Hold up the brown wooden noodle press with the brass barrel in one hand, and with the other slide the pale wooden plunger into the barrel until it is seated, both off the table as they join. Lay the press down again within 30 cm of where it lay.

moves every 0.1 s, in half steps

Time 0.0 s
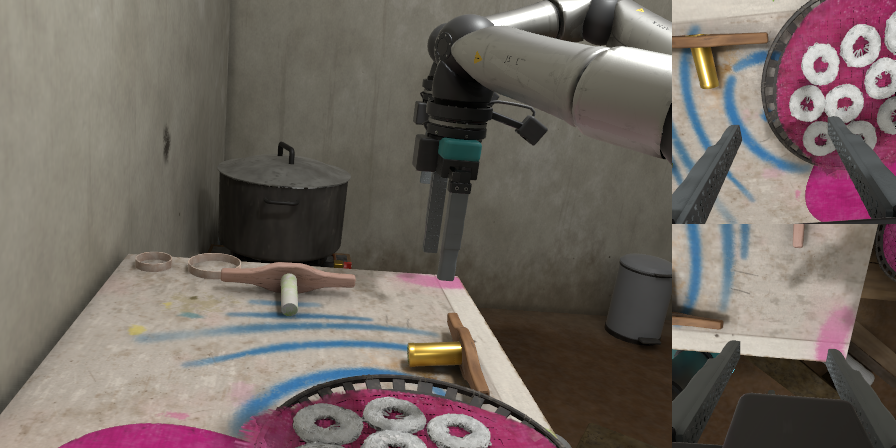C517 R544562517501600500496500600080e608485528 L531562423500600501504501400080e568510367

hold
L501500504
L503502518501500498500
L509502540499502496500
L518504564500504492500
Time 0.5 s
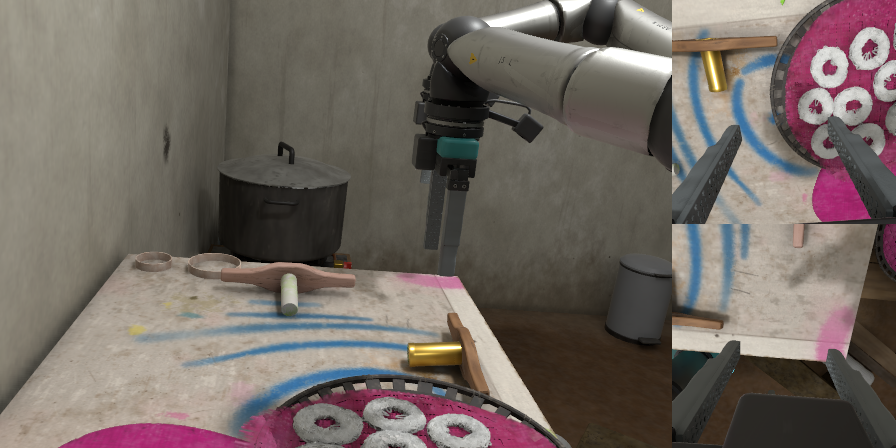C517 R544562517501600500496500600080e608485528 L532562427501600501504501400080e568511371

Re500500500 L525504583501504490500e498496575
L533506591501504490500e502494584
L538504595498504491500e508496590
Re499494498 L540504587498504491500e513498581
L539504572500504494500e513498567
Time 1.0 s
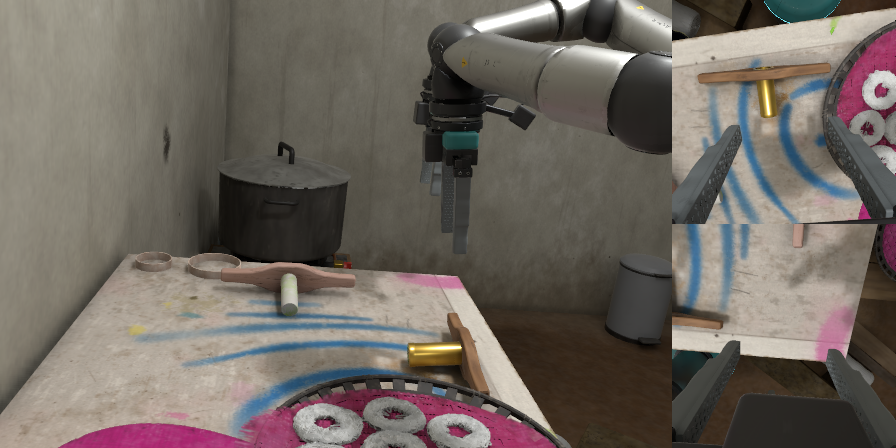C517 R544562517501600500496500600080e607484528 L542564453512599500499500400080e569510393

Re502506501 L529504550499502496500e511500545
L517502528e507500525
Re501508502 Le502500507
hold
hold
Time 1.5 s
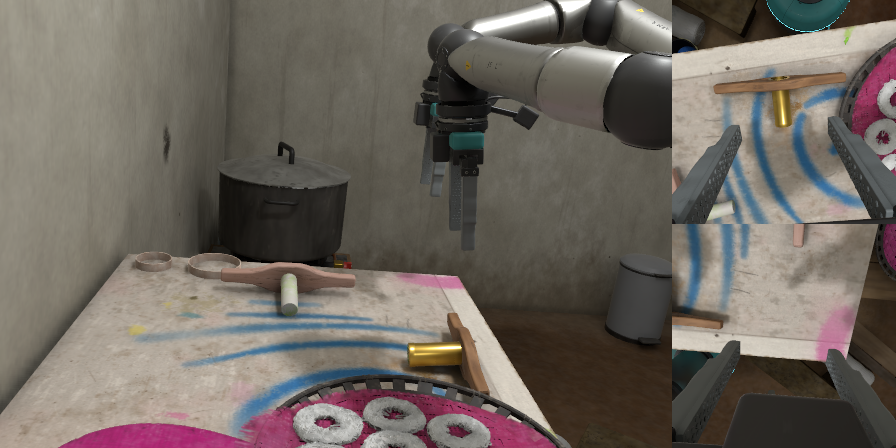C517 R544562517501600500496500600080e608485529 L545564458513599499499500400080e571510400

hold
R487500500501500504491
R471500500503498511483 L500500500
R448502501505496518500
R429502501505496525489
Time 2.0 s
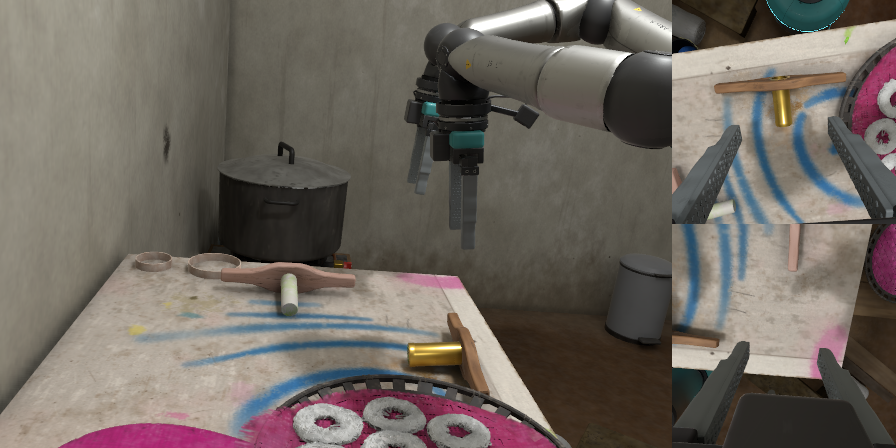C517 R536562517491600502494498600059e606485528 L545564458513599500499500400080e571509400

R414502501506496529500
R408500501507494533491
R403500502508494534500
R403498502508494534500
R410498502507496533500
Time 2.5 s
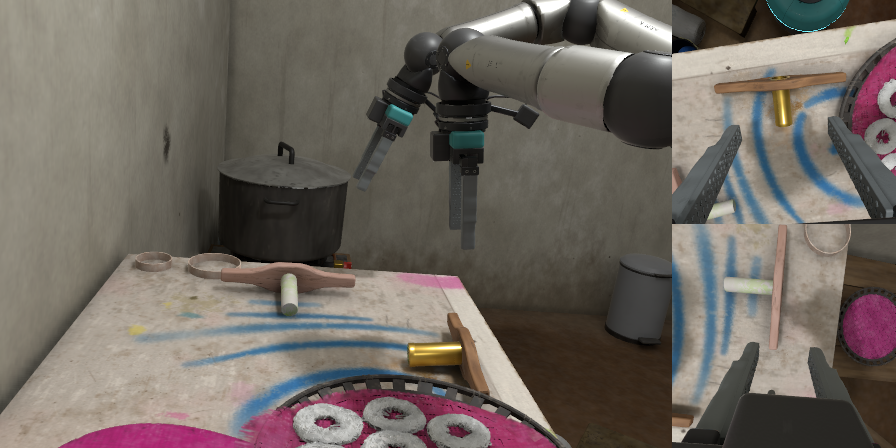C517 R511563517463593507491489599045e597486523 L545564458513599499499500400080e571509400

R422498501505496531500
R443500502504496522500
R460498500502498515497
R479498500502500509497
hold
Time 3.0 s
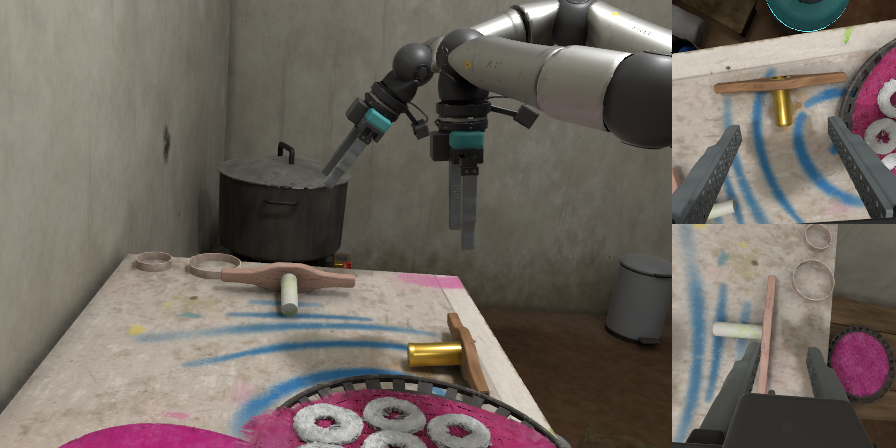C517 R499562518449586508491485599042e593488520 L545564458513599499499500400080e571509400

hold
hold
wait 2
R500504500 L500502500
R500514500e500514500 L500514500e500514500
R500528500e500530500 L500528500e500530500
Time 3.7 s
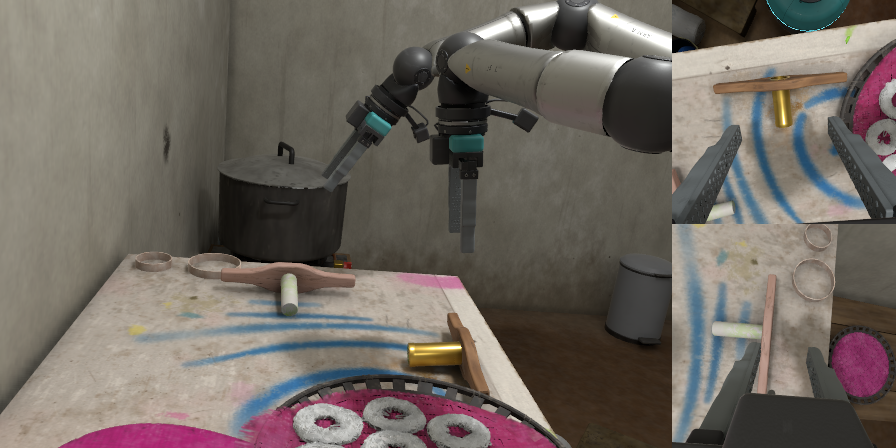C517 R499565518449586509492485599042e593489520 L545566458513599500499500400080e571511400

R500542500e500540500 L500542500e500542500
R500550500e498544499 L500550500e501546498
R500550500e498544499 L500552500e501546498
R500542500e500542500 L500542500e500542500
R500540500e500540500 L500538500e500540500
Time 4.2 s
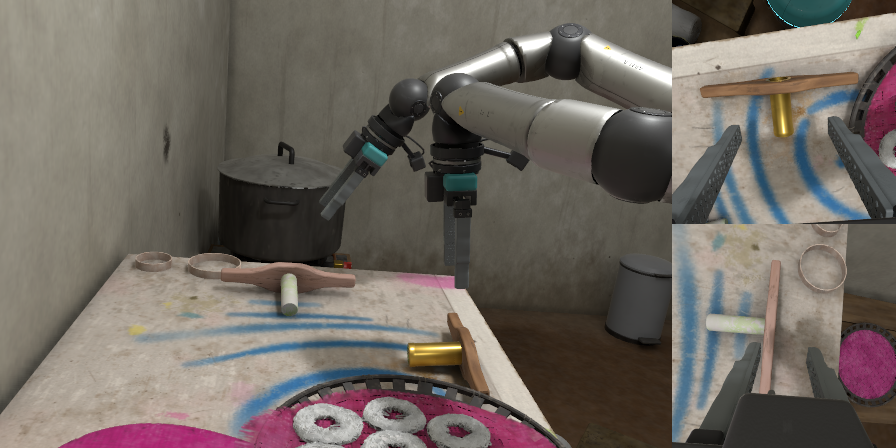C517 R499577518449586509492485599042e592500520 L545579458513599499499500400080e571522400

R500540500e500540500 L500538500e500540500
R500540500e500540500 L500540500e500540500
R500538500e500540500 L500540500e500540500
R500540500e500540500 L500540500e500540500
R500538500e500540500 L500538500e500538500
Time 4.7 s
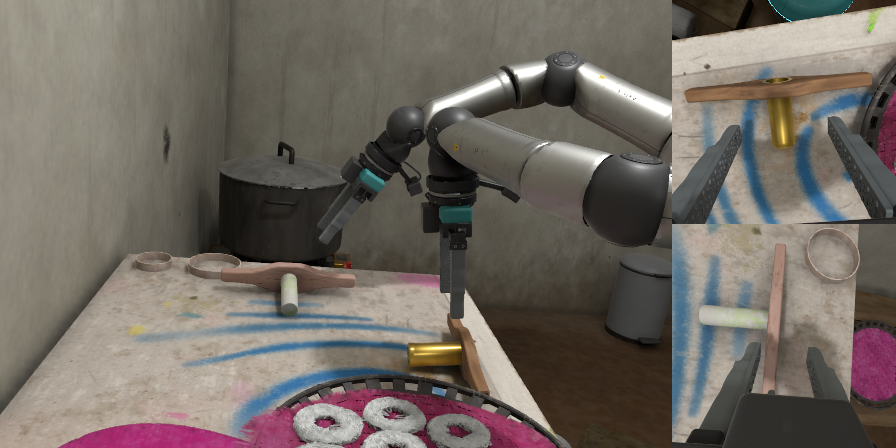C517 R499588518449586509492485599042e592511520 L545590458513599499499500400080e571533400

R500534500e502538501 L500534500e500536500
R500526500e504534501 L500526500e500532500
L500512500
hold
hold
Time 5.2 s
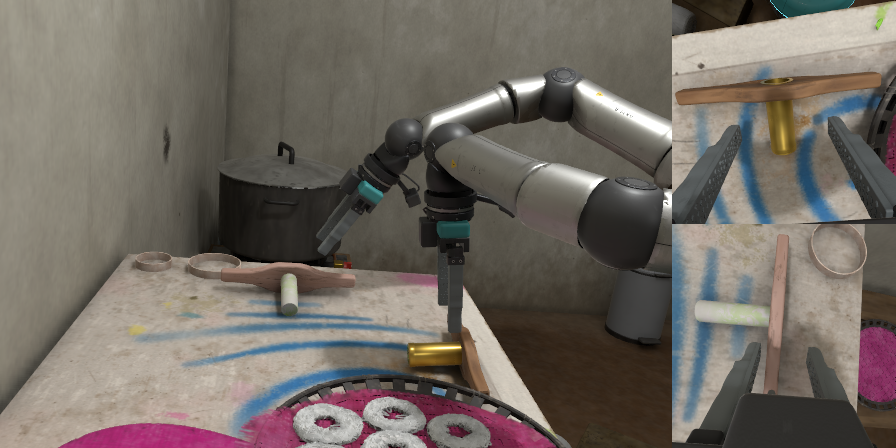C517 R499592518449585509492485599042e593518520 L545594458513599500499500400080e571539400

hold
hold
R500516500 L499516502500500500483
R500532500 L498534506502500501500
R500546500 L498550508
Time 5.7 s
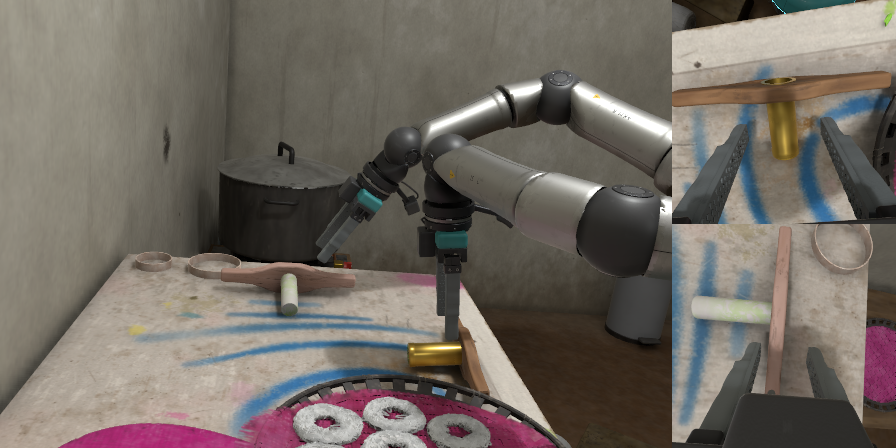C517 R499596518449586509492485599042e592519520 L545597459513599500499500400067e571541400

R500552500501500498500 L498558506
R498550501 L499556504
R496542501500500500460 L499548502502500501460
R498532499500500500460 L499534502502500501460
R500522500500500500464 L500524500500500500460
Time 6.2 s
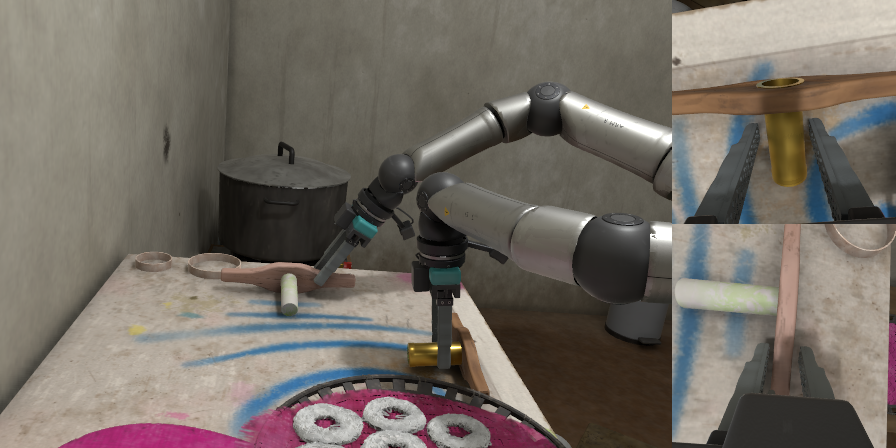C517 R499608518450586509491485598023e588524518 L545611460513599501499501400041e572549401

R498510501 L500512500500500500460
L500504500500500500463
L500504500
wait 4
R499502502
hold
hold
L502492501
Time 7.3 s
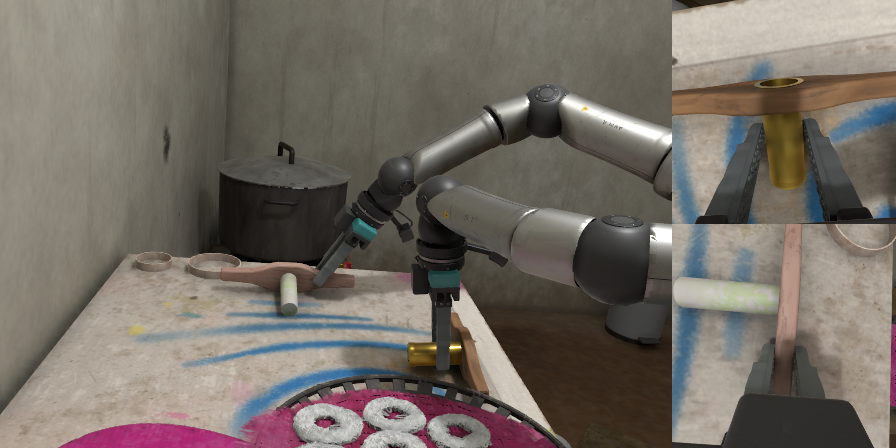C517 R499609518450586509491485598016e588525518 L545611459513599501499501400037e572549401

L502480501
L499460502500496500500
L498450499499492498500
L497452497499482498500
L497464495497474497500
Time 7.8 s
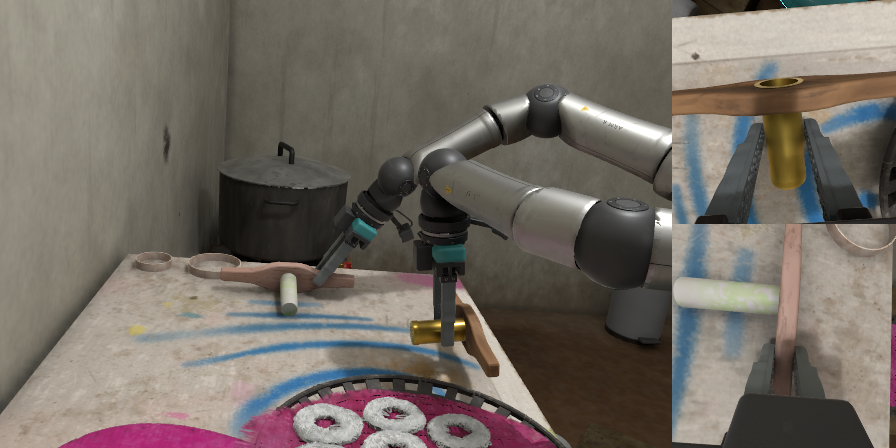C517 R499609518449586509491485599016e588525518 L545601459513599501509500400037e571545401

L495474490497468495500e495478494
L495480490495464494500e497482495
L493482489495462494500
L494480492495464494500
L493482488495464496500
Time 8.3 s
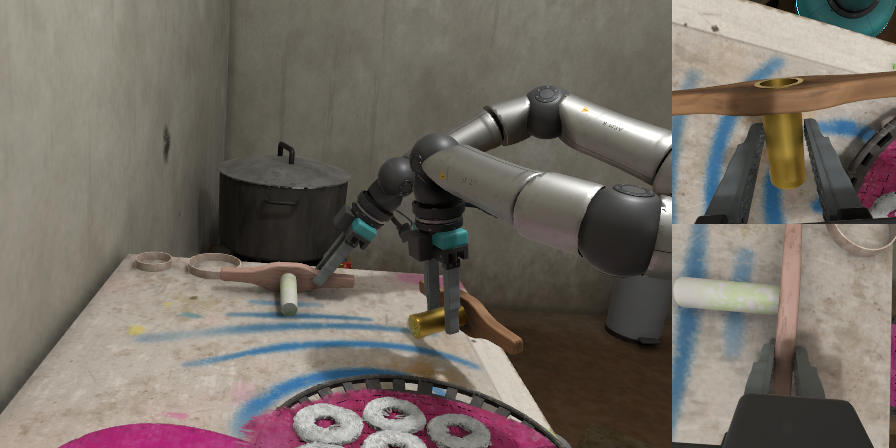C517 R499609518450586509491485598016e588525518 L543596457517598502538495407037e571541400

L493484489497464497500
L495488490497464495500
L493488489495464494500
R500492500 L493490489495464494500
R500480500 L495490490495464494500
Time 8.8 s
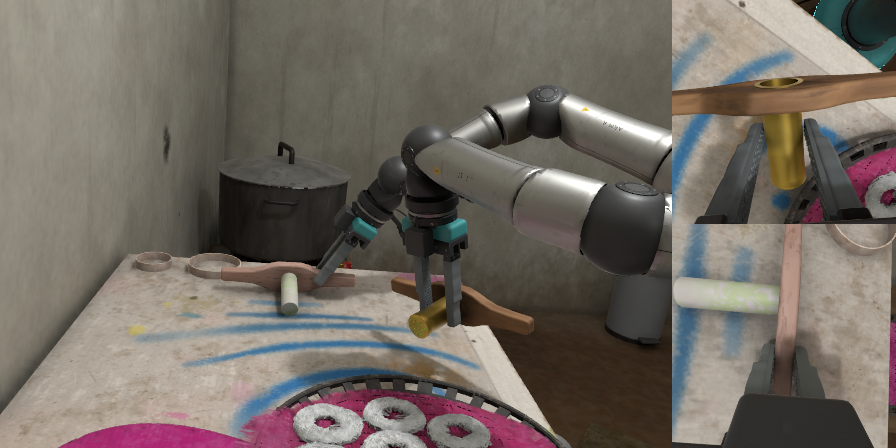C517 R499608518450586509491485598016e588525518 L541593454521598505569489428037e570540397

R504460495 L495490490497462497500
R512446489500498500500 L493490489497462497500
R526442477499496496500 L493490489497464495500
R540446466499494489500 L493490489495464494500
R554450454500492487500 L495490490495464496500
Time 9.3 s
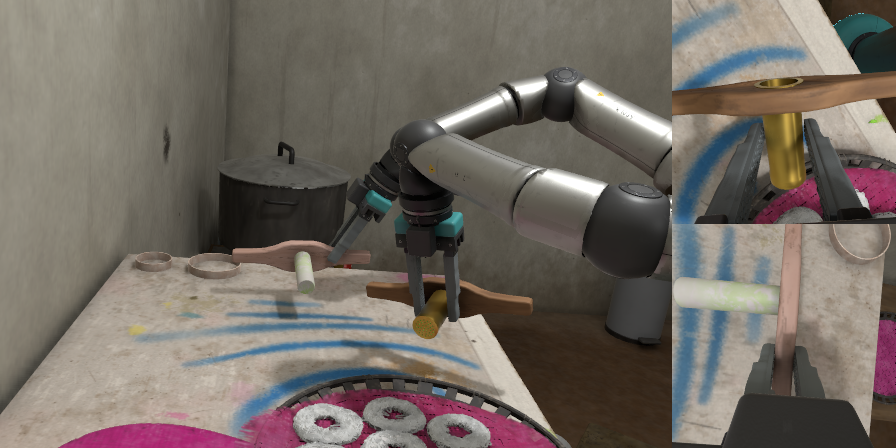C517 R505594512454589507487485598016e593517520 L539591451522597509589484457037e569540394

R564454446500490487500 L495490490497464497500
R567456443500490485500 L493490489497464495500e499490483
R567458443500490485500e529462500 L493492489495462494500
R567458443500492485500e527462500 L493490489495462496500
R567458443500492485500e525468499 L493490489497464497500
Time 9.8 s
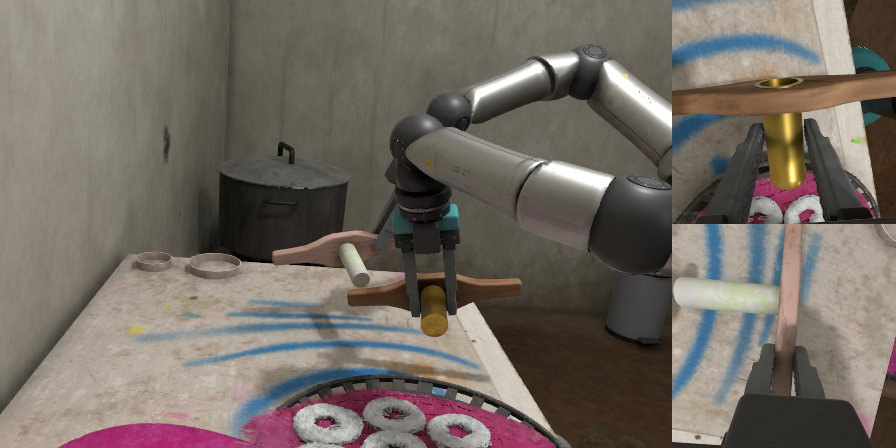C517 R524583498465594505477487597016e602508522 L538588448522597513597479490037e569537390

R563466444500492485500e520476496 L493492489497464495500
R552472447500492487500e513476491 L492490491497464495500
R536482459498494491500 L492490491497466497500
R521490473499496496500 L494490492497468497500
R510496486499498498500 L495492494497476497500
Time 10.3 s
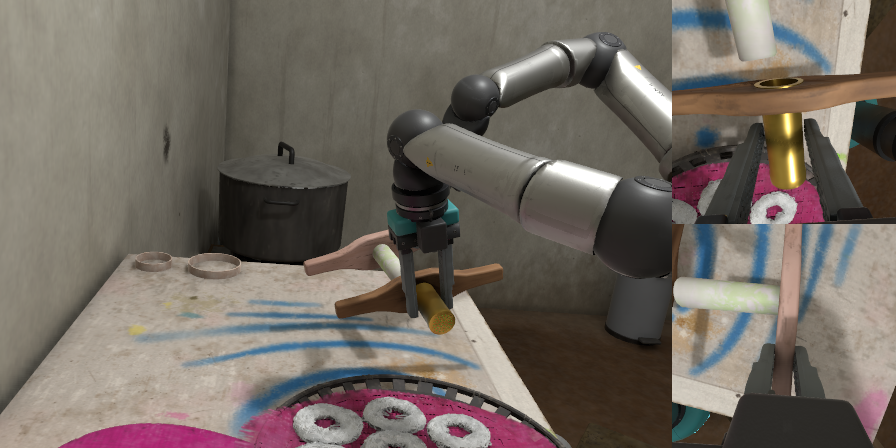C517 R534578487473596503471489595016e605503520 L536586446521596517594475522037e568537386

L497494495499484498500
L499498498
L498500499500498500500
L500500500
hold
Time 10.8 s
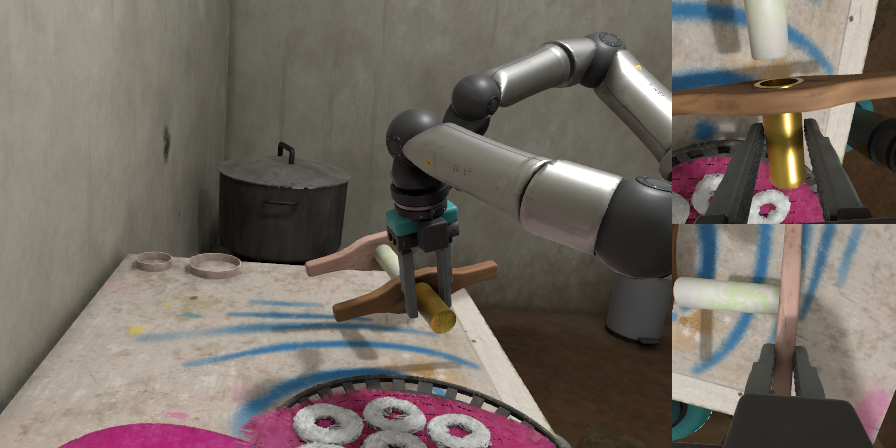C517 R534578487474596503471489595016e605502520 L535586445521596517593475527037e568536386

hold
L500498500
hold
R501498498
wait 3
R501498496
R504498493
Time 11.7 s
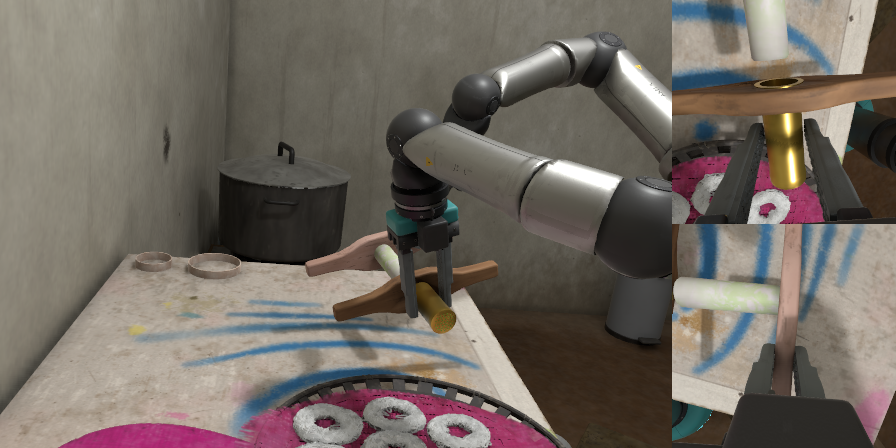C517 R534577486474596503471489595016e605502520 L535586445521596517593475527037e568536386

R507498490
R510498486
R509498484
R508500480498500499500
R508502475
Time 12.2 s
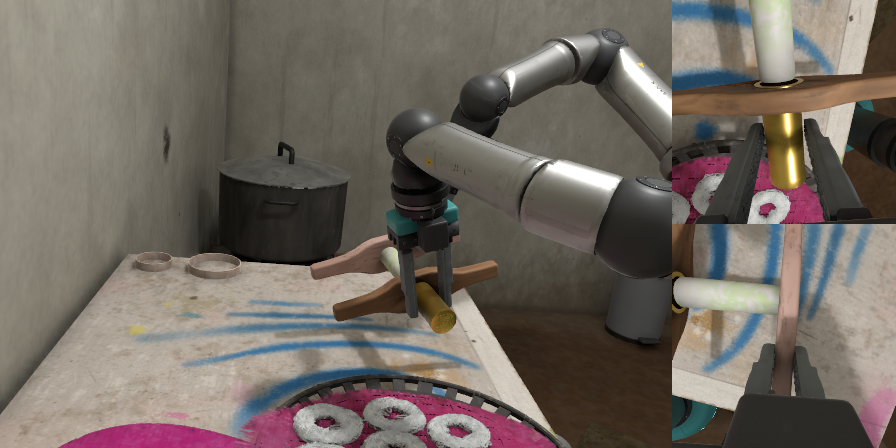C517 R537577483474596502471490595016e605501519 L535586445521596517593475527037e568536386

R509504469
R512502460
R513502456
R512502460e487496488
R510502467e486508498
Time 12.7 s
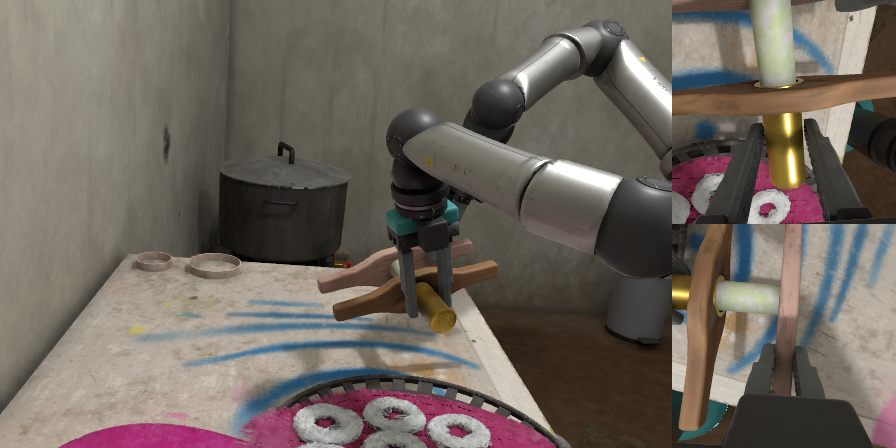C517 R539578474474597503471490595016e602498514 L535586445521596517593475527037e568536386

R507502477498500501500
R505500485
hold
hold
hold
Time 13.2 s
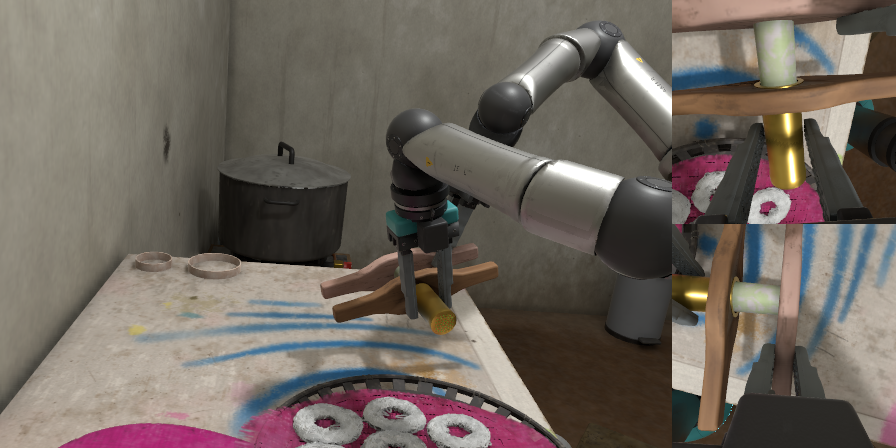C517 R541579470474596503472490595016e601499514 L535586445521596517593475527037e568536385

R502512501496496505500 L501508511501500504500
R502528509495496509500 L502520515498498508500
R505546518492498512500 L503536524494498513500
R505558525491498516500 L503546530493498517500
R505556525493496517500 L504546528495500517500
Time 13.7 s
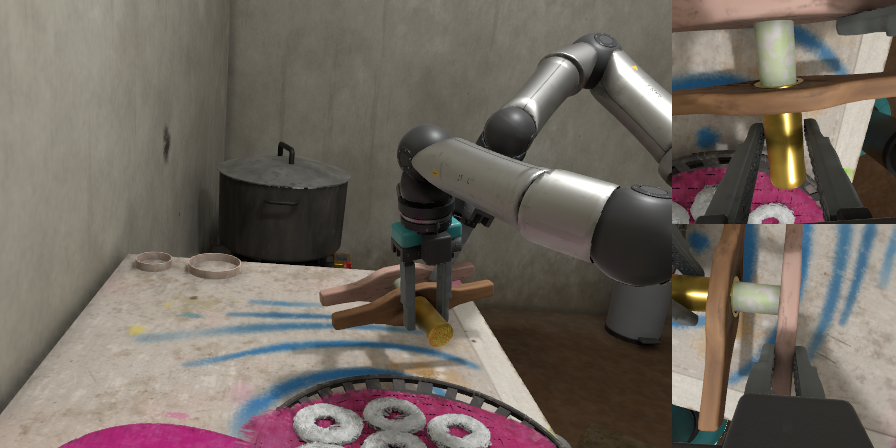C517 R541588474465594498471491595016e604504520 L535593448513598512594484529037e568539386

R504548520493498515500 L505538525495500515500
R504544516493498515500 L505534525496500513500e504478514
R503548518494498513500 L505538525496500513500e507442525
R503554518494498513500 L504544522496500513500e514430538
R501552511497498510500 L502544515497498510500e513456540
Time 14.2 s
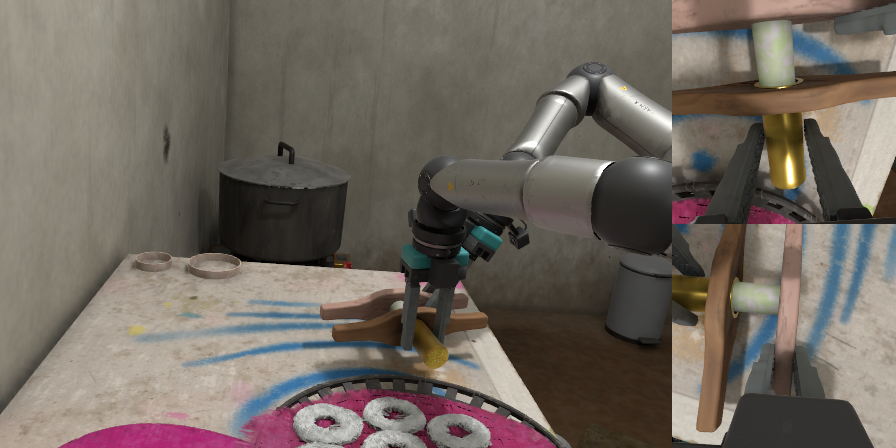C517 R542601479454588492471493595016e608516529 L536605454500600507596498530037e570531392

R503542505498498506500 L502538509e508490523
R500528500 L501524504e502504507
R501516498499500502518 L499514502502500501520e502500501
R501510498500500500500 L499506502e499500502
hold
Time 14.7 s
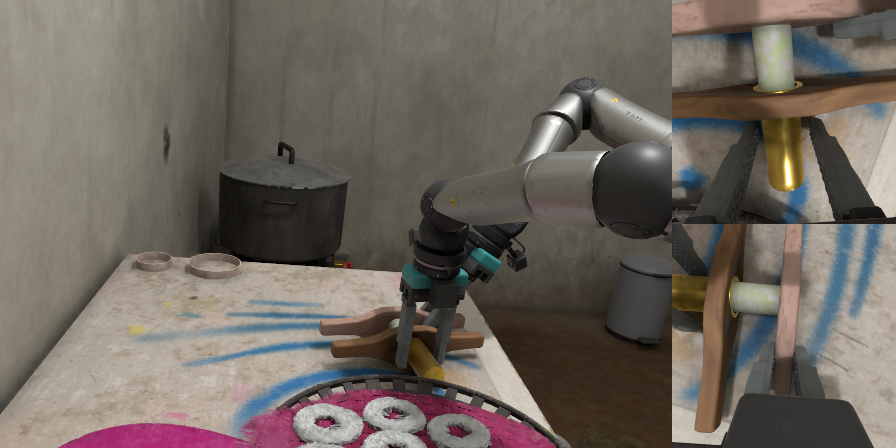C517 R542608479451587491471494595016e607521530 L536611455498600507595500530051e570530395

hold
hold
hold
hold
hold
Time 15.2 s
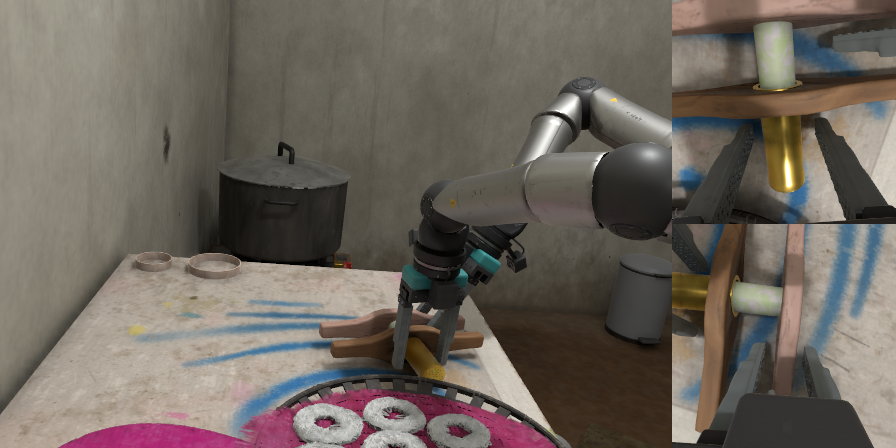C517 R542608479452587491471493595034e607521530 L536611455498600507595500530057e570530395

hold
hold
R502486501 L500486500
R504470501500500500503 L500470500
R508452500 L501450498
R510440501500500500513 L501438498
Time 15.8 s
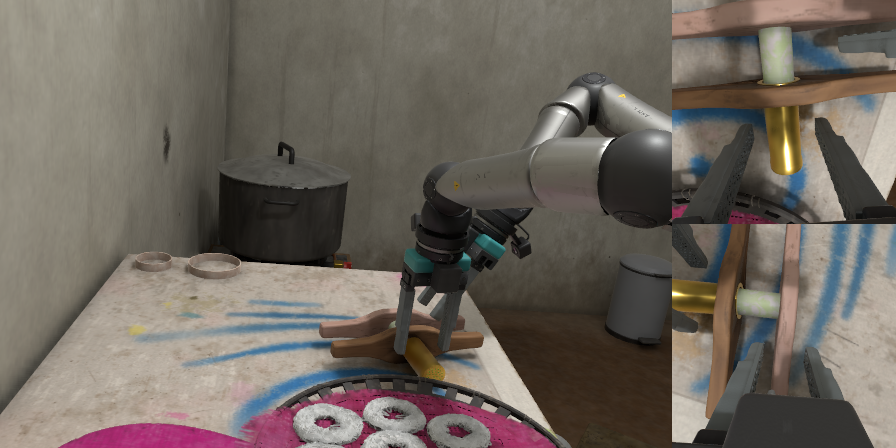C517 R543602480451587491471493595037e610519531 L536605454498600507595500530057e571527394

R512428502 L501426498
R513424504 L502422499
R514438502 L501432498
R510454501 L500452500
R504476501 L500474500
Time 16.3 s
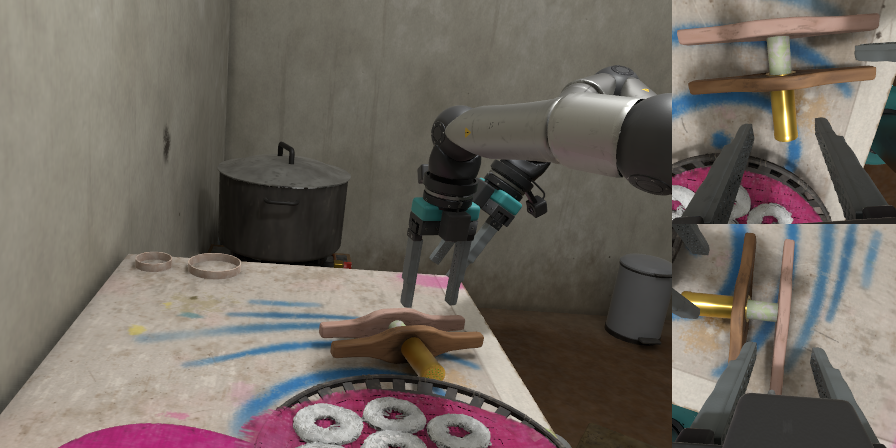C517 R547584480451587491471493595050e620515533 L536587454498600507595500530057e573518392

hold
hold
hold
hold
hold
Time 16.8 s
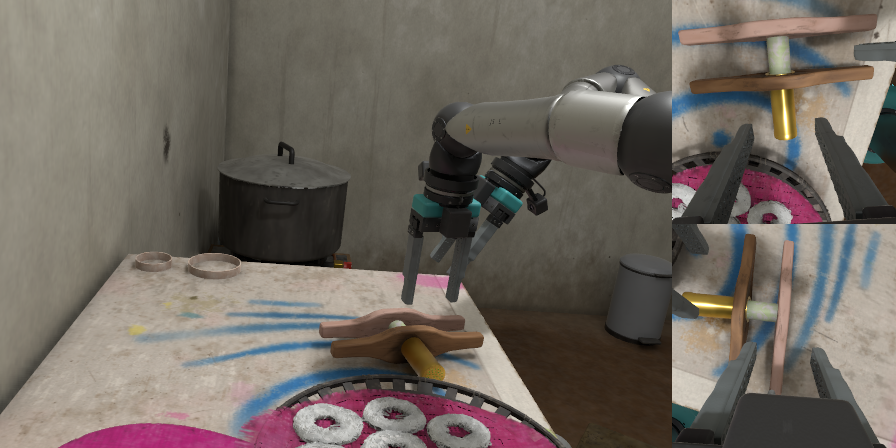C517 R547584480452587491471493595050e620515533 L537586454498600507595500530057e573518392

hold
hold
hold
